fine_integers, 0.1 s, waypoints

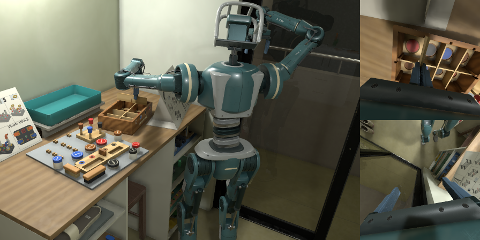R 319 -267 472, 0 0 -100, 0 100 0, 110. L 519 374 135, 1 2 -100, -86 51 0, 4. Base. Camera -1299 623 869, 87 -26 -43, -25 -97 7
31873,-26740,47158,2,31410,18,11000,51889,37415,13507,-15445,27135,127,377,0,0,0

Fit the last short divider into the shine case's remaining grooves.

31858,-26750,47159,-3,31407,17,11000,51829,37343,13082,-15224,26753,530,0,5,3,0
